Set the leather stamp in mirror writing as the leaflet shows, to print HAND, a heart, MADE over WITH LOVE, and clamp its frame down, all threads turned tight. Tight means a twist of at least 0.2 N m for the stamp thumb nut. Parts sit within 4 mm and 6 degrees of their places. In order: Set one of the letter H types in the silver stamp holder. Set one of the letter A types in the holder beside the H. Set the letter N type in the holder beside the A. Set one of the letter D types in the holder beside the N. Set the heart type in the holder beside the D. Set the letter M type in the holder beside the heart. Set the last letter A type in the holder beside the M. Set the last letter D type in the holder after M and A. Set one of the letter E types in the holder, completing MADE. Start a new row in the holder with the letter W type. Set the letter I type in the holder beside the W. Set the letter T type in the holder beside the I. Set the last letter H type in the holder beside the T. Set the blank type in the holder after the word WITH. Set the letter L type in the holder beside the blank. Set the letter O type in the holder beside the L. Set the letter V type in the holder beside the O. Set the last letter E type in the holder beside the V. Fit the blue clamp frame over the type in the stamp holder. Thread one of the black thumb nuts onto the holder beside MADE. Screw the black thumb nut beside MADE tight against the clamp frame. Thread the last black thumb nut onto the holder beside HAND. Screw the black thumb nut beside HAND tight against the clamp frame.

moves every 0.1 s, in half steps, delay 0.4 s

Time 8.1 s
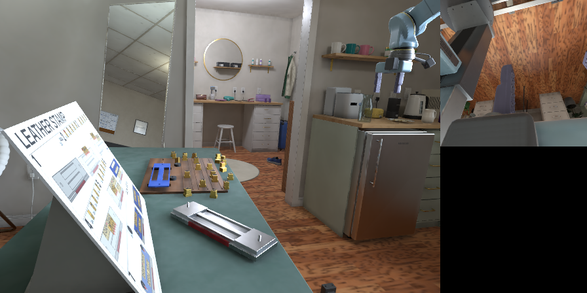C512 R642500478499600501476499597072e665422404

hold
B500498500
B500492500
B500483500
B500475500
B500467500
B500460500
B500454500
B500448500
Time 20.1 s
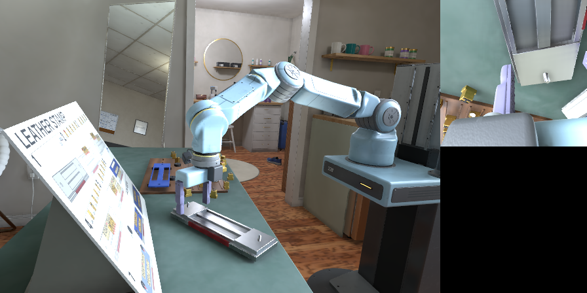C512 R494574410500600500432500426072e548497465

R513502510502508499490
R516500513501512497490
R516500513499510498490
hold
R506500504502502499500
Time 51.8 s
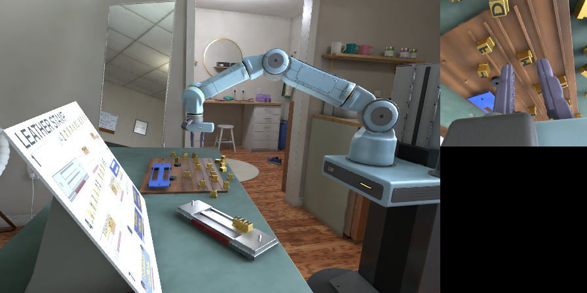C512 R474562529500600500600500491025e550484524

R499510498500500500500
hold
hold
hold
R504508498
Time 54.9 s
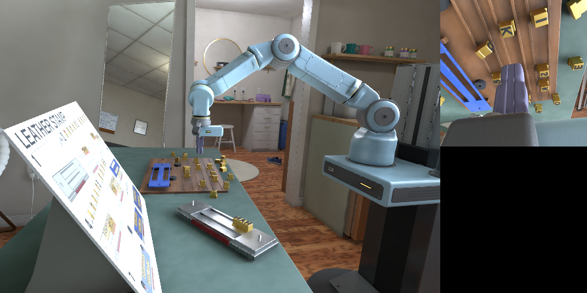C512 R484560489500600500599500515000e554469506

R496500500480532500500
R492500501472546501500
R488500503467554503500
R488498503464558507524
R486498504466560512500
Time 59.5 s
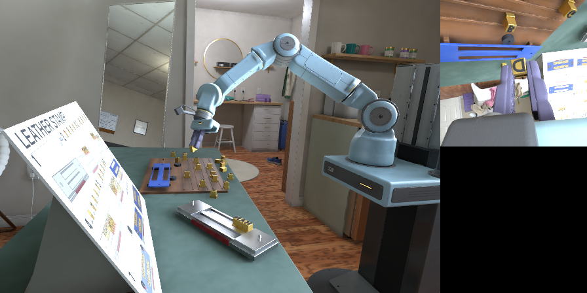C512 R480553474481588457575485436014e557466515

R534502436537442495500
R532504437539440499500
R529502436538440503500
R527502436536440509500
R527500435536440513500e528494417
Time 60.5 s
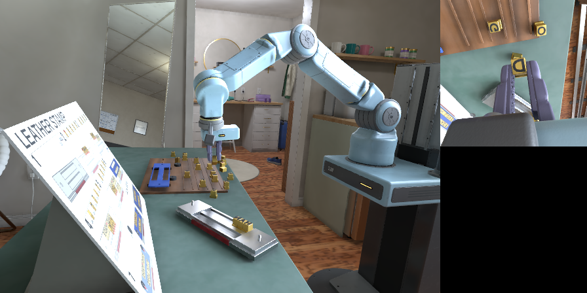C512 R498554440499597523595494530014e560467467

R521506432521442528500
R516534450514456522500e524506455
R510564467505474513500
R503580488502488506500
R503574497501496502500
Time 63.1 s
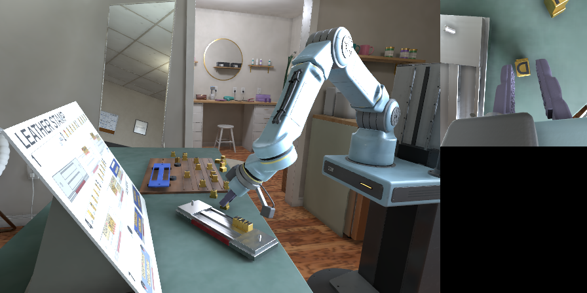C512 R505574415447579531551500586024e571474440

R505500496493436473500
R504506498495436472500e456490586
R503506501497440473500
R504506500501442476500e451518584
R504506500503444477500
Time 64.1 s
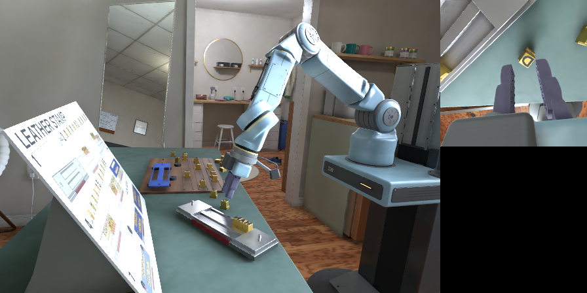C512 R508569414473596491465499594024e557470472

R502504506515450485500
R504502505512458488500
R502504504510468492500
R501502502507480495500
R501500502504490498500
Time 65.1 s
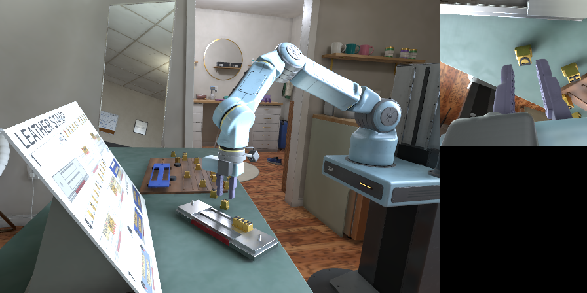C512 R509571416500600500414500551024e550481476

R493526499500502500500
R493530499
R497522499501502502476
R500512500
R500506500500500500500
hold
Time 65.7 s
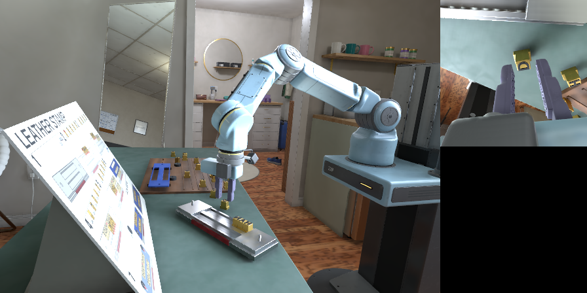C512 R508574416500600500414500552024e549484475

hold
hold
R500500500
R500486500
R500466500
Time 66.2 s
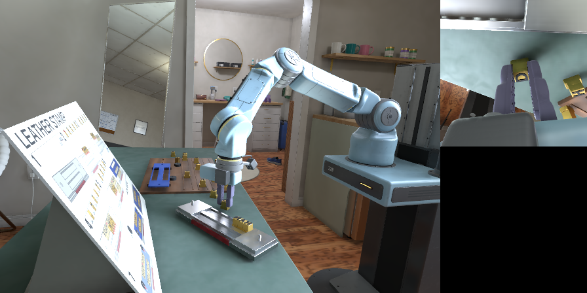C512 R508576416500600500415500552015e549485474

R501434497500504500500e512466508
R500414494500514500500
R498434486500536500500
R500470474502554499500
R499494468502564499500
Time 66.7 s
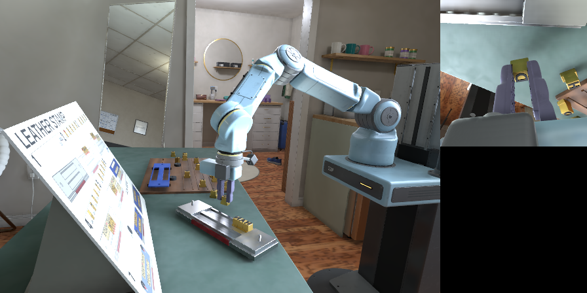C512 R508569416500600500415500553015e550481475

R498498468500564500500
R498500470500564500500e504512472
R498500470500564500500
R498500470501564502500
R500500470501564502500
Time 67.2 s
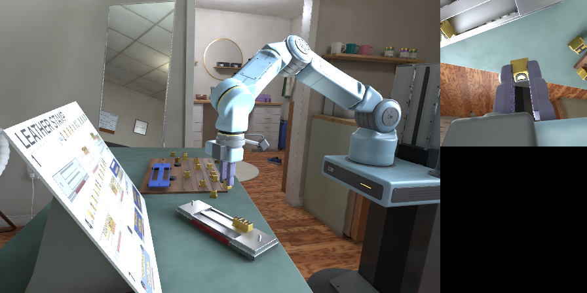C512 R508560409500600500450500586015e554477468

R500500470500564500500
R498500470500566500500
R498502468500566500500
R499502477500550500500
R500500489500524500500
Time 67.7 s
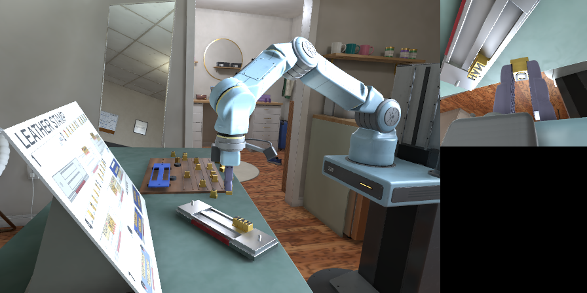C512 R507560401500600501508499600000e556480460

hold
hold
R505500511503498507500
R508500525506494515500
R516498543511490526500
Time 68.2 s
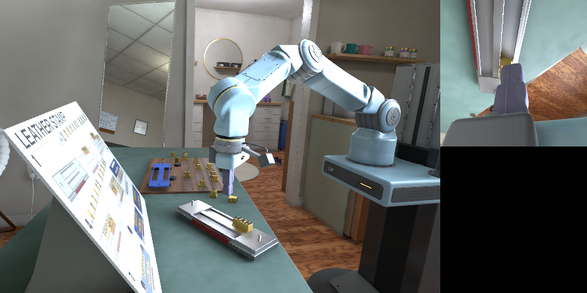C512 R507560396501600500543499590000e558482454

R520498559516486537525
R525496565516484543500
R527496569515482546500
R525498565514484544500
R522506558510486539500e558456469
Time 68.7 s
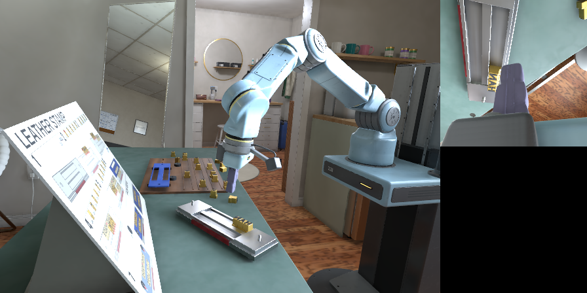C512 R510560405482598508537500593000e563470457

R518516547508488534500e547478463
R515530535506492526500
R511546517504496514500
R502550506
R499538503501500502500
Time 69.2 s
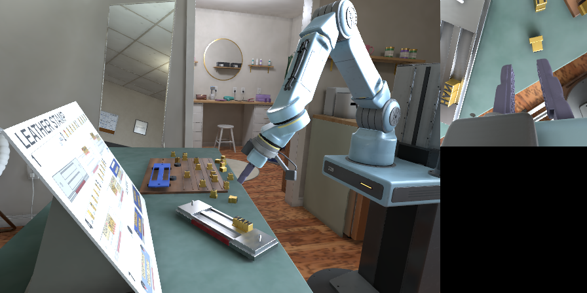C512 R516562421445583513523500597025e579455451

R500518500
R500508500
hold
hold
R493508503500504500500
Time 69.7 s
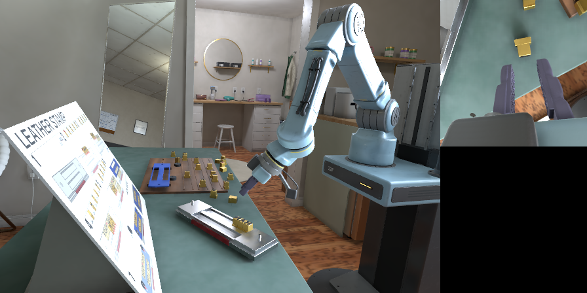C512 R518571423440579513521500598025e579460445

R483516507500506500500
R479520511500506500500
R481520510500504500500
R483518507
R489516505500502500475
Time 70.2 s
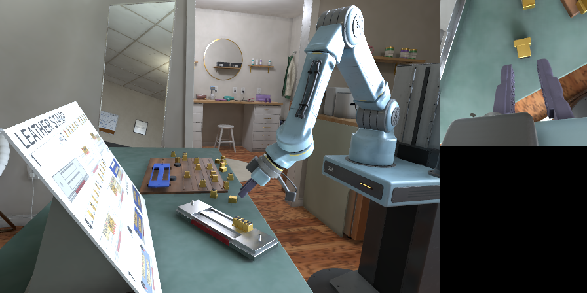C512 R516573424440579514523500597025e577462444

R494508502
hold
hold
hold
hold
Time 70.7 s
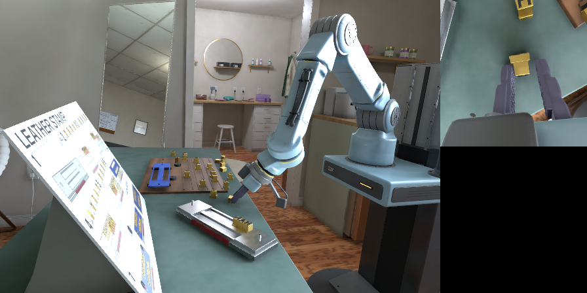C512 R512578426440579516526500597016e574466444

R500498500
R500482500
R500464500501500497500
R499452503496502486500e498464546
R497448503493506473500e481462573
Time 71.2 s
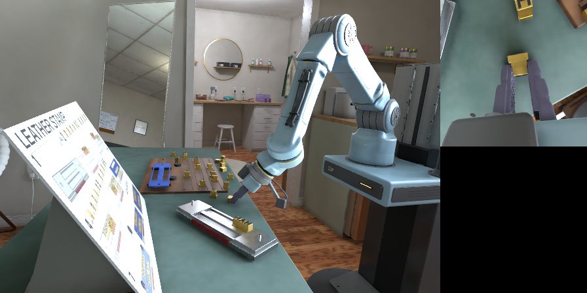C512 R512577426440579516526500597015e574466444

R494460507489508463500e465478586
R494484502486508456500e448504587
R495502504485510450500e437528587
R495504504481510445500
R495502504476512438500
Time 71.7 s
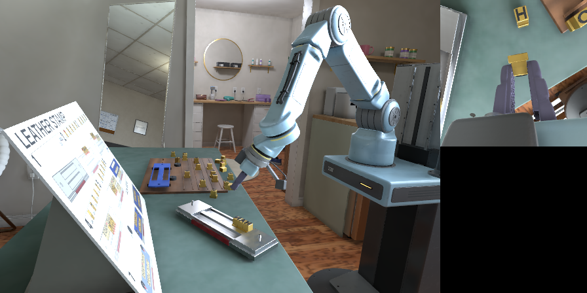C512 R512566427455588514529500596015e571458458

R493500503472514434500
R494500502470514434500
R494498502470512434500
R492496501468512435500e452606540
R492496501467514438500
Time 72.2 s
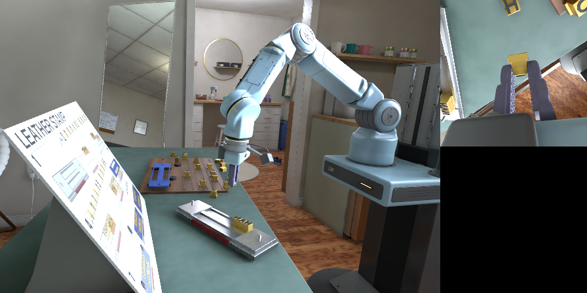C512 R510566428507600498539499592015e554471479

R493498503469514442500
R492514501473512453500
R494534500479508465500
R497538499487504479500
R499532498
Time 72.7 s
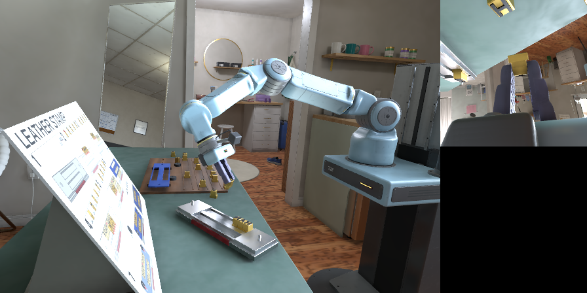C512 R508565429556576468550500587015e543497488

R500518500
hold
hold
hold
R500506500
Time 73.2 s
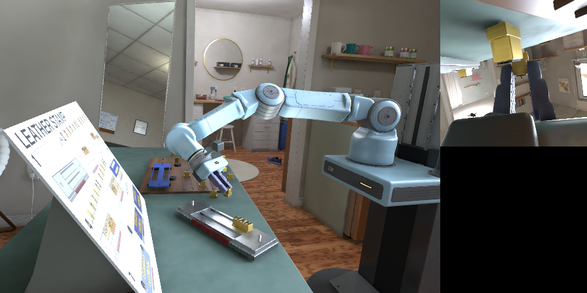C512 R508572429567562458553500585015e541512487

R500512500
R502516499
R502514499500500500510
hold
hold
hold
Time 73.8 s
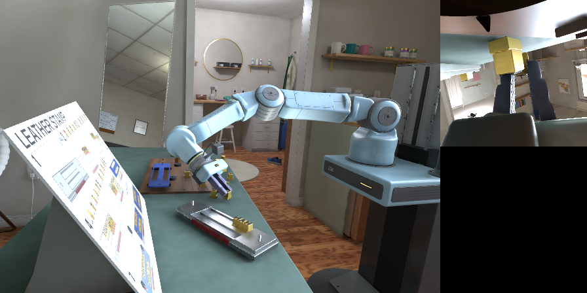C512 R508575429567562458553500585015e541514487

hold
R499496498
R497490497
R492482501
R487478505504500505500
R491482504513500521500
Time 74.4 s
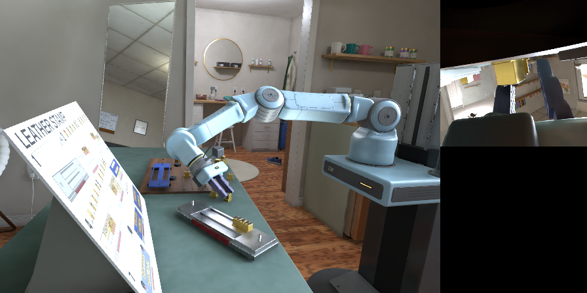C512 R508575429567562458553500585025e541514486

R498494501522500536500e508420518
R503500501529500548500e515404520
R502500499535500557500
R503496497535500557500
R503498497533500553500
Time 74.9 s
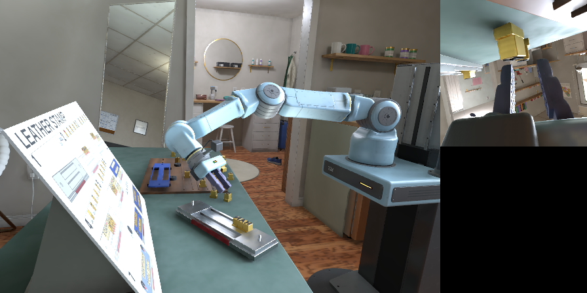C512 R506571429560571463553500585025e542504487

R499498498528500545500e534430462
R499496498522500536500
R500498500515500526500
R501498497511500515500
R500498500506500508500
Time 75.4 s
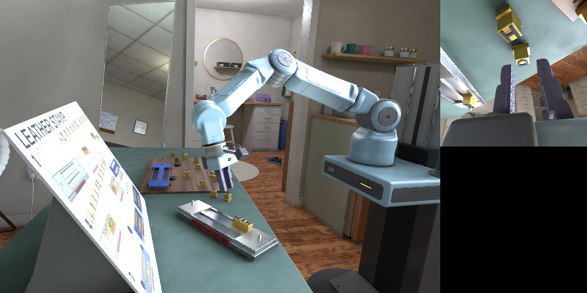C512 R506571429517598489553500585025e550479482

hold
hold
hold
R500514500
R503526501
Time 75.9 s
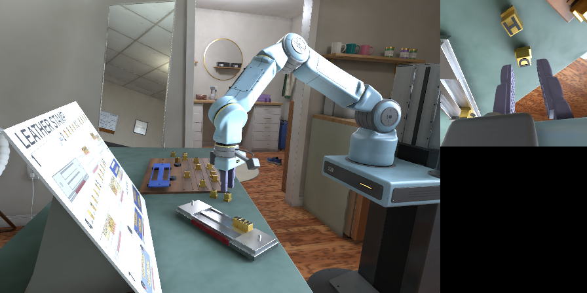C512 R506571428500600500553500585025e554474477

R503530501
R503524503500500500475
R501512502
hold
hold
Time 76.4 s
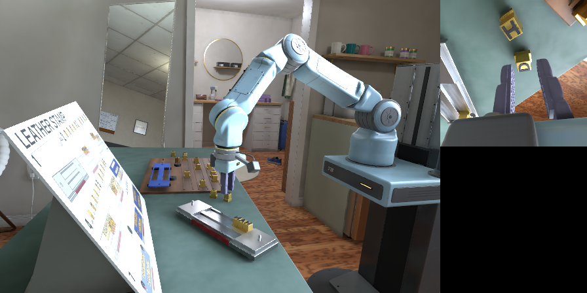C512 R507574429500600500553500585025e553476476

R500500500
hold
R500498500
R500482500
R499460498
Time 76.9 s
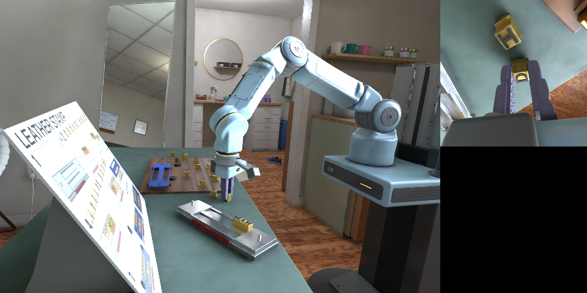C512 R507577429500600500553500585015e552477476

R500430485500502500500
R500414463500508500500e521466487
R500438422500516500500e515496453
R500478387502522499500e509532418
R501500369502524499500e507554399
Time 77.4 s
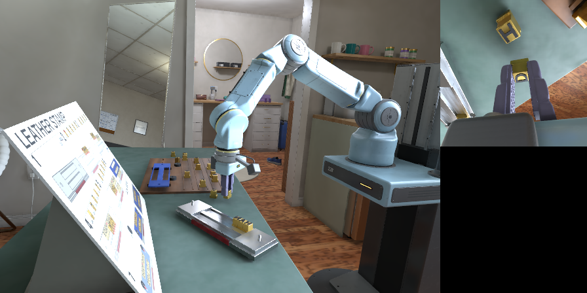C512 R507571428500600500553500585015e555472476

R502506376500524500500e511564402
R500526407499518503500
R499546440499510503500
R499544472498506501500
R501532491
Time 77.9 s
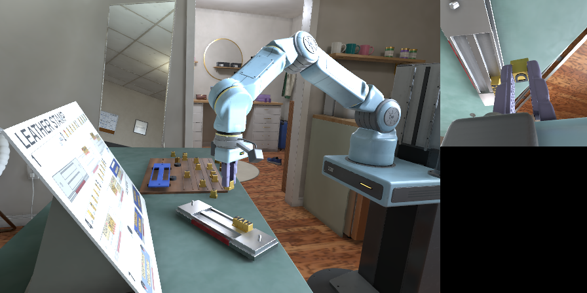C512 R507560403501600500567499574015e558480456

R500514500
hold
hold
R503508497
R508516492
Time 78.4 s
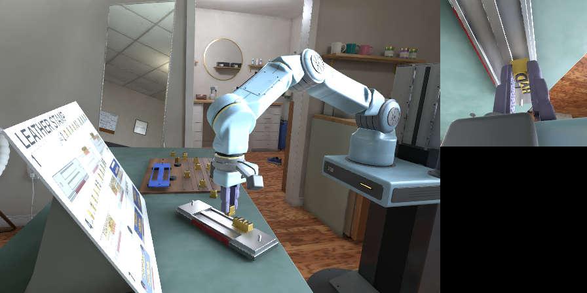C512 R507569391500600500573500569015e558490449

R507518495
R502514499
R501510497
R503508497
R505506496
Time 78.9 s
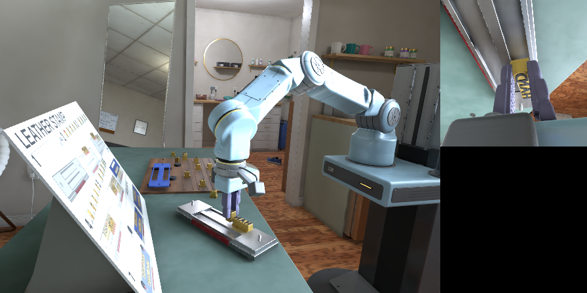C512 R508572390500600500573500569015e558491448

R503504497
hold
hold
R501504497500498500510
R501504497500498500506
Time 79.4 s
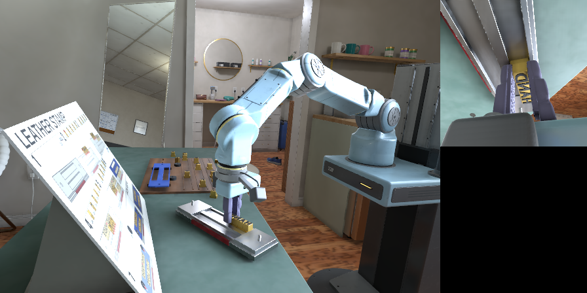C512 R509574390500600500573500569015e558492447

hold
hold
R498498501
R496492502
R496482502
R498470501
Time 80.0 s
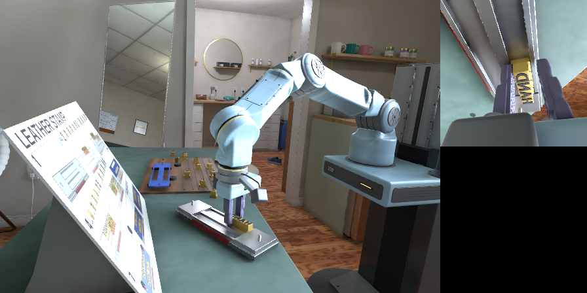C512 R509574389500600500572500569025e558492447

R500460515500496500500
R499448539500488500500
R498454572500480500500
R499478600502470499500e486438586
R498496618502464499500e483448598
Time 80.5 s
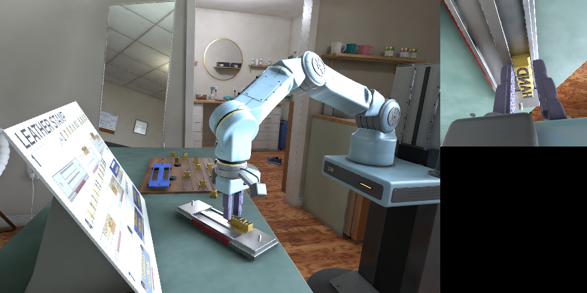C512 R508569390500600500572500570021e559488448

R497500621499464498500
R499498622499464498500
R498498624500462500500
R498500620500462500504
R497500621502462499500e502478592
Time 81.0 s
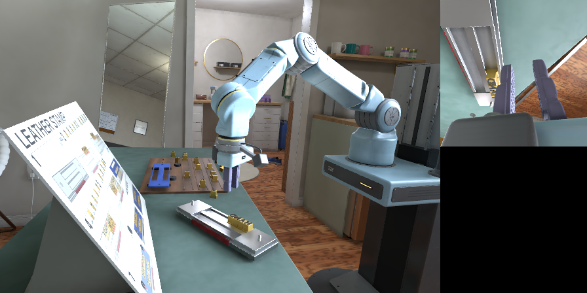C512 R508562414500600500553500585021e556472471

R497500623502464499500
R499500622499464498500
R497500623499464498500
R497500621500464500500
R497500621500462500500e518496588
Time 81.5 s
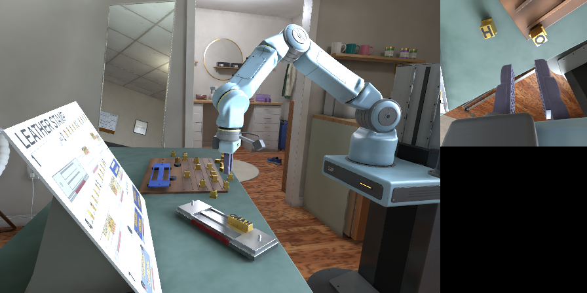C512 R507562447499600500520500598025e557464495

R499500622500462500500e518500590
R498502618500464500500e520502583
R498502614502466499500e520504574
R498514594502472499500
R498532566500480500500
